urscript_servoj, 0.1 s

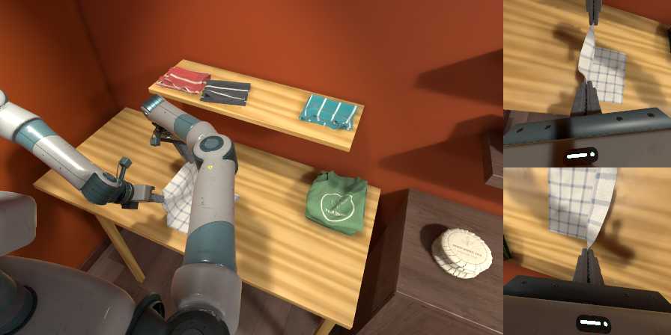R joints 88 -8 -98 49 -101 92 -111, 735 48 139, 12 -27 -96, 22 95 -24, 2. L joints 103 30 -127 137 35 -64 131, 537 88 138, 53 -21 -82, 2 -96 27, 2. Torso joints 739. Base. Camera -9 -333 983, 66 13 -74, 21 -98 2
servoj([1.5301, -0.1442, -1.7183, 0.8473, -1.7581, 1.5977, -1.9335]) # right
rq_move(251) # right
servoj([1.7941, 0.5215, -2.2101, 2.3830, 0.6190, -1.1215, 2.2922]) # left
rq_move(250) # left
set_torso([0.739])
set_base([0.000, 0.000, 0.0000])

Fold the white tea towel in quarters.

servoj([1.5302, -0.1382, -1.7189, 0.8537, -1.7583, 1.5976, -1.9331]) # right
rq_move(255) # right
servoj([1.7925, 0.5163, -2.2070, 2.3799, 0.6217, -1.1234, 2.2940]) # left
rq_move(255) # left
set_base([0.000, 0.000, -0.0005])
